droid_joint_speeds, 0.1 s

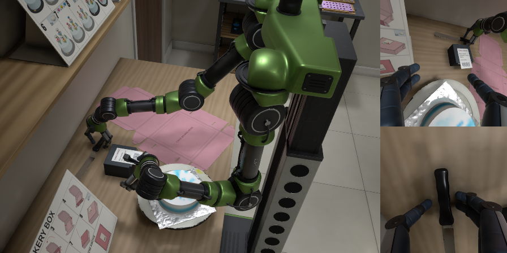R joints -13 32 52 -17 -47 -153, 707 -103 17, 0 0 -100, -99 12 0, 44, tips 0 -31 145, 12 30 146, -12 30 146. L joints 26 -9 129 74 -108 77, 451 200 226, 54 -38 -75, -22 -93 31, 92, tips 0 56 145, 12 -53 147, -12 -53 147. Torso joints 668. Base. Camera 165 1001 1221, 9 -73 -68, -98 -17 5

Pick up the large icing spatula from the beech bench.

[0.00, 0.00, 0.00, 0.00, 0.00, 0.00, 0.70, 0.000, 0.027, -0.001, 0.000, -0.021, 0.000, 0.000, -0.021, 0.000, 0.00, 0.00, 0.00, 0.00, 0.00, 0.00, 0.27, 0.000, 0.000, 0.000, 0.000, 0.000, 0.000, 0.000, 0.000, 0.000, 0.000, 0.000, 0.000, 0.00]
